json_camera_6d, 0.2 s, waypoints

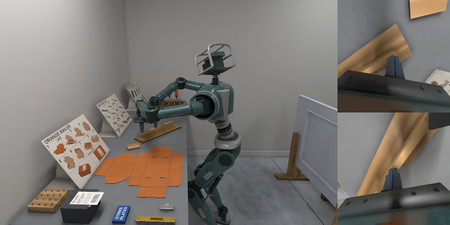R -104 107 1670, 2 95 31, -100 2 0, 0. L -200 137 1580, 2 95 32, -100 2 1, 0. Base. Camera 656, -3 -96 -29
{"right": {"position": [-0.104, 0.107, 1.670], "rotation": [0.003, 0.306, -0.952, -1.000, 0.019, 0.003], "gripper": 0.000}, "left": {"position": [-0.200, 0.137, 1.580], "rotation": [-0.003, 0.320, -0.947, -1.000, 0.016, 0.009], "gripper": 0.000}, "base": [0.000, 0.000, 0.000]}

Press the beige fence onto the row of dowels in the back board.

{"right": {"position": [-0.103, 0.085, 1.668], "rotation": [-0.003, 0.298, -0.954, -1.000, 0.020, 0.009], "gripper": 0.040}, "left": {"position": [-0.201, 0.121, 1.573], "rotation": [-0.002, 0.310, -0.951, -1.000, 0.007, 0.005], "gripper": 0.040}, "base": [0.000, 0.000, 0.001]}
